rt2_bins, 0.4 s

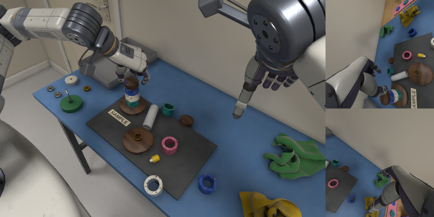R 458 -183 406, 0 0 -100, 100 0 0, 96, tips 15 -12 123, 21 106 124, 4 106 125, -13 107 122, -28 104 102. L 458 138 255, 21 18 -96, -64 77 0, 27, tips 15 -17 125, 15 -73 126, 6 -44 74, -10 -40 66, -22 -39 60. Camera 119 -219 675, 54 39 -74, 63 -78 5

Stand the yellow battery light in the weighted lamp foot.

0 128 128 128 128 128 128 0 128 128 128 128 128 128 128 128 128 128 128 128 128 128 128 106 85 83 146 103 29 201 128 127 128 128 128 128 127 128 128 127 128 128 128 128 128
